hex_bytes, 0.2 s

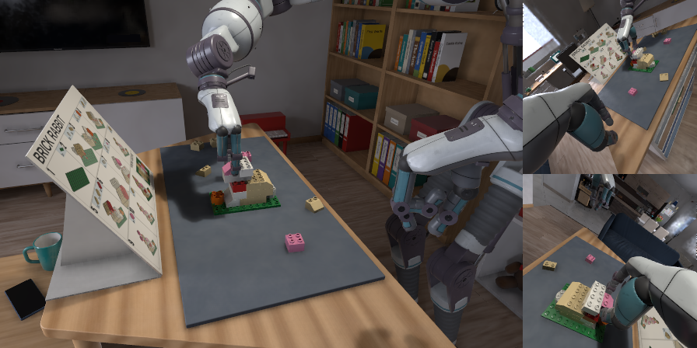R -73 358 726, 1 100 -4, 20 -4 -98, 13, tips 24 34 153, 32 78 155, 9 55 79. L 233 292 413, 0 100 0, 97 0 -23, 4, tips 22 -40 153, 24 -75 155, 9 -54 93. Camera 471, 0 47 88, 100 -1 0

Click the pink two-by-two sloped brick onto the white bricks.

80A8037D8800800801FF67E86D78597D391A86D8008008008017FF800800800801F8B800800800800800800800800800
